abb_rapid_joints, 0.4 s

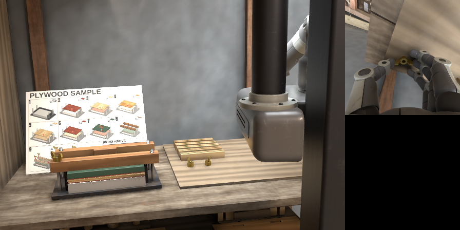R joints 19 81 38 47 -56 62 -131, 834 -26 859, 14 9 -99, -55 84 0, 46, tips 0 -32 176, 30 26 177, 0 37 179, -30 24 177. Torso joints 874. Base. Camera -628 272 1265, 98 6 -21, 5 -100 -3
MoveAbsJ [18.6,81.2,38.1,46.8,-55.9,62.5,-130.5], vmax, fine, tool0;
g_MoveTo 45.5;
Set_thumb [0.0,-31.8,175.5];
Set_index [30.3,26.2,177.4];
Set_middle [0.0,37.0,178.8];
Set_ring [-30.3,24.2,177.1];
Set_torso [873.8];
Set_base [0.0,0.0,0.0];

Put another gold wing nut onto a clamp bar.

MoveAbsJ [19.2,73.3,39.7,61.0,-58.1,58.4,-120.0], vmax, fine, tool0;
g_MoveTo 30.9;
Set_thumb [0.0,-24.3,173.6];
Set_index [30.3,25.7,177.5];
Set_middle [0.0,25.7,176.7];
Set_ring [-30.3,23.8,177.0];
